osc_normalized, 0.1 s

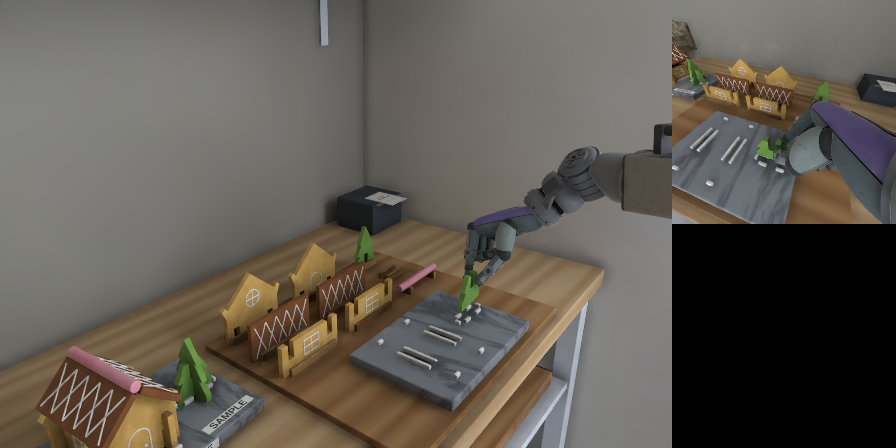R 629 -159 96, 1 55 -84, 100 -2 0, 0, tips 15 41 122, 16 60 122, 7 33 71, -8 28 64, -17 31 56. Base. Camera 297 599 506, 59 -72 -37, -78 -63 -2

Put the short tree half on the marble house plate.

[0.003, 0.001, -0.029, 0.016, 0.012, -0.014, 0.99, 0.000, 0.000, 0.000, 0.000, 0.000, 0.000, 0.000, 0.000, 0.000, 0.000, 0.000, 0.000, 0.000, 0.000, 0.000, 0.000, 0.000, 0.000]
